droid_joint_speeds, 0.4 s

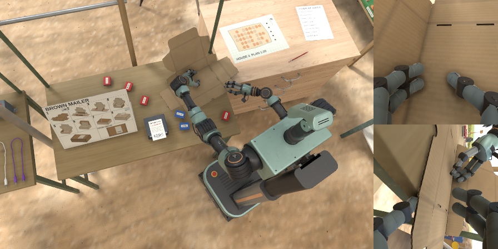R joints -13 5 108 61 -45 -61, 509 -119 24, 72 60 -34, 26 22 94, 44, tips 0 -31 146, 12 30 147, -12 30 147. L joints 45 -6 44 41 -74 -1, 674 12 23, 20 -70 -68, -98 -10 -18, 31, tips 0 25 146, 12 -24 146, -12 -24 146. Torso joints 736. Base. Camera 40 595 1601, 24 -22 -95, -54 -84 6

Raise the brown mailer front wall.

[0.18, -0.03, 0.10, -0.32, -0.46, 0.26, 0.73, 0.000, 0.000, 0.000, 0.000, 0.000, 0.000, 0.000, 0.000, 0.000, 0.00, 0.00, 0.00, 0.00, 0.00, 0.00, 0.70, 0.000, 0.000, 0.000, 0.000, 0.000, 0.000, 0.000, 0.000, 0.000, 0.000, 0.000, 0.000, 0.000]
